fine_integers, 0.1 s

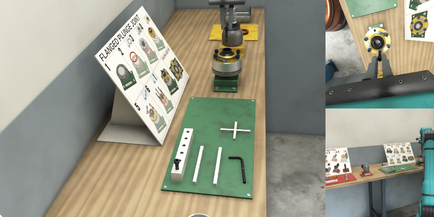R 610 -528 1003, 1 1 -100, 100 -9 0, 12. Camera 655 687 1427, 13 -85 -51, -99 -11 -8
61012,-52824,100278,-23213,-21162,-117,1192

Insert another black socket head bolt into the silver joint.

60470,-54827,98839,-23248,-21179,-50,0
